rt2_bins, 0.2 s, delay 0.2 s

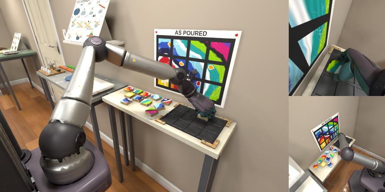R 620 -180 25, 35 1 -94, 2 -100 0, 29, tips 15 17 124, 15 76 126, 6 45 63, -10 42 56, -22 42 51. Base. Camera -20 -402 437, 64 62 -45, 69 -73 -2

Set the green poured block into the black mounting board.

0 128 128 128 128 128 128 162 128 123 128 128 133 128 128 128 128 128 128 128 128 128 128 128 128 128
